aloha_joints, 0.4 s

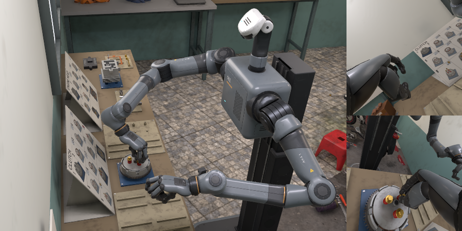R joints 67 37 -66 80 116 -84 -88, 516 -26 93, -4 4 -100, -75 66 6, 4, tips 17 37 123, 24 54 125, 6 59 125, -13 41 64. L joints -24 56 -3 129 -6 -19 57, 528 307 198, 64 -12 -75, -74 14 -66, 13, tips 17 -26 108, 26 -67 110, 6 -44 75, -13 -40 67. Torso joints 711. Base. Camera 731 1221 1154, -23 -80 -55, -97 25 4
[-0.417, 0.982, -0.056, 2.249, -0.101, -0.325, 0.995, 0.14, 0.017, -0.026, 0.108, 0.026, -0.067, 0.110, 0.006, -0.044, 0.075, -0.013, -0.040, 0.067, 1.167, 0.642, -1.148, 1.391, 2.023, -1.473, -1.543, 0.04, 0.017, 0.037, 0.123, 0.024, 0.054, 0.125, 0.006, 0.059, 0.125, -0.013, 0.041, 0.064, 0.711, 0.000, 0.000, 0.000]

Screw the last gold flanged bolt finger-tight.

[-0.414, 0.979, -0.059, 2.244, -0.102, -0.323, 0.994, 0.14, 0.017, -0.026, 0.108, 0.026, -0.067, 0.109, 0.006, -0.044, 0.075, -0.013, -0.040, 0.066, 1.068, 0.939, -1.212, 1.833, 1.780, -0.874, -0.727, 0.00, 0.020, 0.061, 0.112, 0.023, 0.039, 0.119, 0.006, 0.045, 0.118, -0.013, 0.041, 0.060, 0.712, 0.000, 0.000, 0.000]
